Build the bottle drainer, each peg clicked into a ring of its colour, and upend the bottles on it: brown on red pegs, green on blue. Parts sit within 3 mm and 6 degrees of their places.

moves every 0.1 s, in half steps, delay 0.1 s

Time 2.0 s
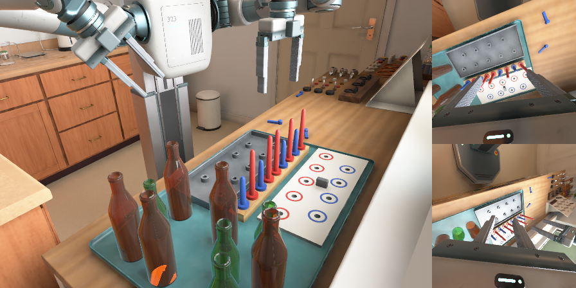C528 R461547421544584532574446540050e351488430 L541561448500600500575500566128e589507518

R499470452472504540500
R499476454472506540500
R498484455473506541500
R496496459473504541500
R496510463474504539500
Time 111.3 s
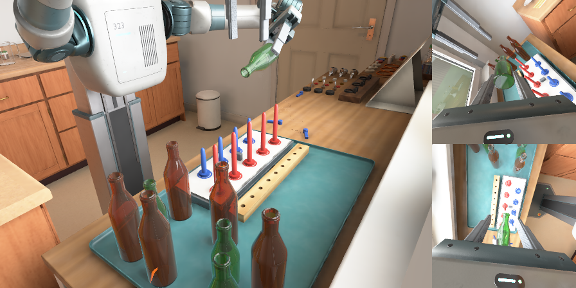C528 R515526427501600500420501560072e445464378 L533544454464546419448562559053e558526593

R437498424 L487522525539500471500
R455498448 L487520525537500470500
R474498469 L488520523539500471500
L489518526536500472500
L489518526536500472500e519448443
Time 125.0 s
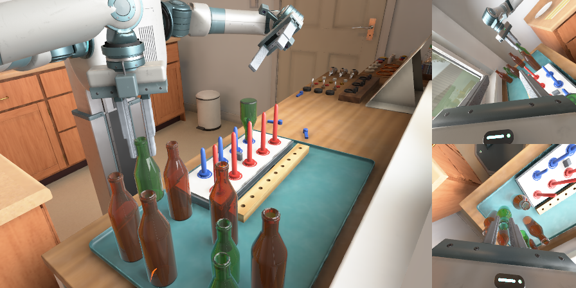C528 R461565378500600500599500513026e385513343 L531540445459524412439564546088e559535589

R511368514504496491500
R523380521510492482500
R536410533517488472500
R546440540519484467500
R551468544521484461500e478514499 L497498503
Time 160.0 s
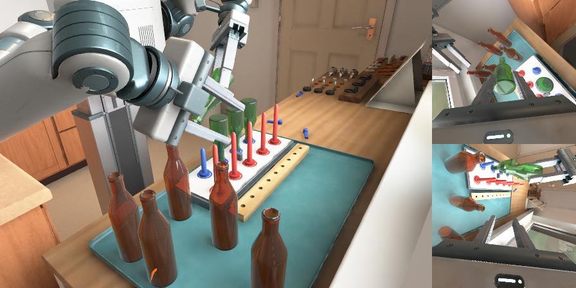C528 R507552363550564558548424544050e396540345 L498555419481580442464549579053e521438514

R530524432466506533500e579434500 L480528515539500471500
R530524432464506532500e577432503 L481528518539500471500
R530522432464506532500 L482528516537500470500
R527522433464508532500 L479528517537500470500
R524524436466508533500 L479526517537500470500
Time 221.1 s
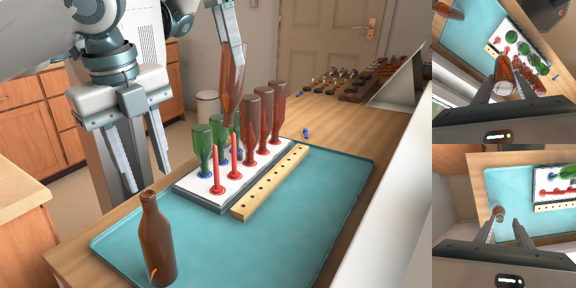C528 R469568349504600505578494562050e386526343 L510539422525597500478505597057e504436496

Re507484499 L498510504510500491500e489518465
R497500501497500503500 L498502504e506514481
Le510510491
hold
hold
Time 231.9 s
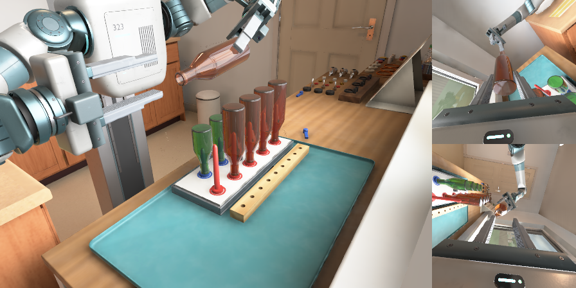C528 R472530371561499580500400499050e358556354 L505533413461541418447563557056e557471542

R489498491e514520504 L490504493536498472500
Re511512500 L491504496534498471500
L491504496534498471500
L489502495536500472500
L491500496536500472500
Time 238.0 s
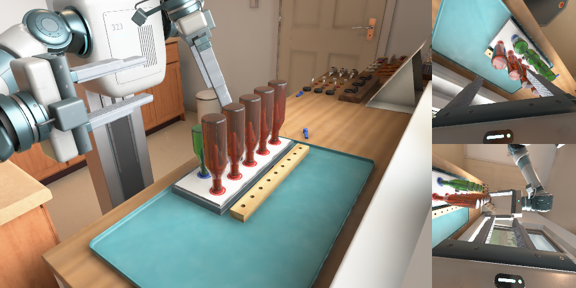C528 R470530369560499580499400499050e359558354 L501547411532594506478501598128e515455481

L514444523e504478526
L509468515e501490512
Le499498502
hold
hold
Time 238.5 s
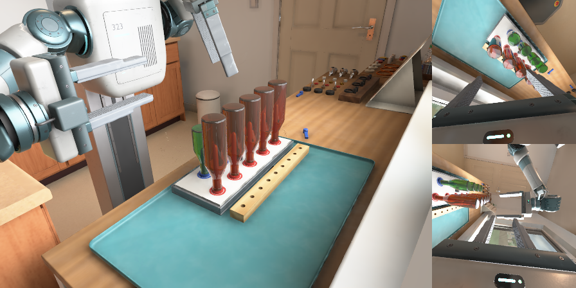C528 R470530369560499580499400499050e359558354 L503538414532594507478501597128e516451485

hold
hold
hold
L499498502
hold
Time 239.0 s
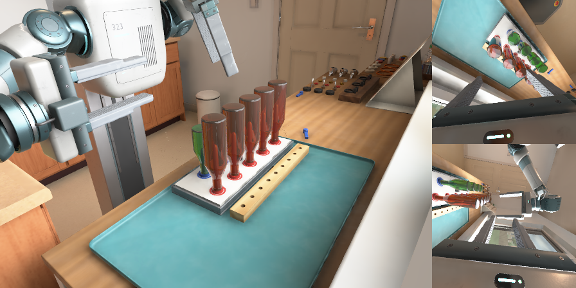C528 R470530369560499580499400499050e359558354 L503538414532594507478501597128e516451485

hold
hold
hold
hold
hold
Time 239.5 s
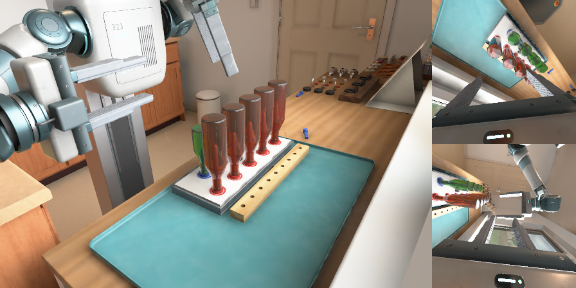C528 R470530369560499580499400499050e359558354 L503538414532594507478501597128e516451485

done
